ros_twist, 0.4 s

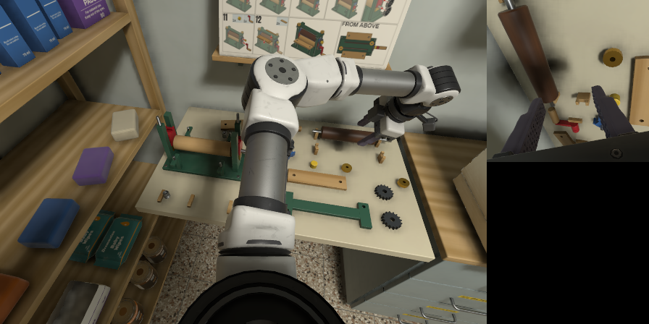R 817 -235 128, 32 27 -91, -94 0 -33, 55. Base. Head 10 50. Camera 246 14 605, 64 12 -76, 18 -98 0

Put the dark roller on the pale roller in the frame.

twist: {linear: {x: 0.156, y: -0.055, z: -0.104}, angular: {x: 0.00, y: 0.00, z: 0.00}}
gripper: {position: 0.055}
cmd_vel: {linear: {x: 0.000, y: 0.000}, angular: {z: 0.000}}
head: {pan: 0.00, tilt: 0.00}
